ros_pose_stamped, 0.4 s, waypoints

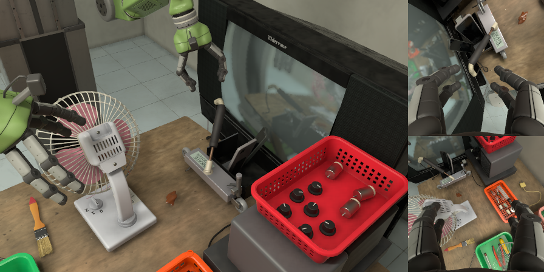R 608 -146 1077, 19 58 -79, 91 -41 -7, 126, tips 18 -74 147, 18 74 147, -18 74 147, -18 -74 147. L 429 270 993, 31 19 -93, -46 -83 -32, 62, tips 18 41 147, 18 -37 147, -18 -37 147, -18 37 147. Camera 1072 -230 1477, -61 47 -64, 60 80 2
right_pose: {position: {x: 0.6078, y: -0.1460, z: 1.0769}, orientation: {x: -0.801, y: -0.506, z: -0.248, w: 0.203}}
right_gripper: {position: 0.1261}
right_thumb: {thumb_x: 0.0184, thumb_y: -0.0738, thumb_z: 0.1467}
right_index: {index_x: 0.0184, index_y: 0.0736, index_z: 0.1467}
right_middle: {middle_x: -0.0184, middle_y: 0.0736, middle_z: 0.1467}
right_ring: {ring_x: -0.0184, ring_y: -0.0736, ring_z: 0.1467}
left_pose: {position: {x: 0.4292, y: 0.2701, z: 0.9929}, orientation: {x: -0.947, y: 0.261, z: -0.128, w: 0.135}}
left_gripper: {position: 0.0624}
left_thumb: {thumb_x: 0.0184, thumb_y: 0.0410, thumb_z: 0.1470}
left_index: {index_x: 0.0184, index_y: -0.0374, index_z: 0.1469}
left_middle: {middle_x: -0.0184, middle_y: -0.0374, middle_z: 0.1469}
left_ring: {ring_x: -0.0184, ring_y: 0.0374, ring_z: 0.1469}

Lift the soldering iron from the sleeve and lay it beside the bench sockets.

right_pose: {position: {x: 0.6083, y: -0.1454, z: 1.0766}, orientation: {x: -0.801, y: -0.506, z: -0.248, w: 0.203}}
left_pose: {position: {x: 0.4595, y: 0.2327, z: 0.9706}, orientation: {x: -0.911, y: 0.347, z: -0.040, w: 0.219}}
left_gripper: {position: 0.0465}
left_thumb: {thumb_x: 0.0184, thumb_y: 0.0313, thumb_z: 0.1453}
left_index: {index_x: 0.0184, index_y: -0.0242, index_z: 0.1447}
left_middle: {middle_x: -0.0184, middle_y: -0.0241, middle_z: 0.1447}
left_ring: {ring_x: -0.0184, ring_y: 0.0241, ring_z: 0.1447}
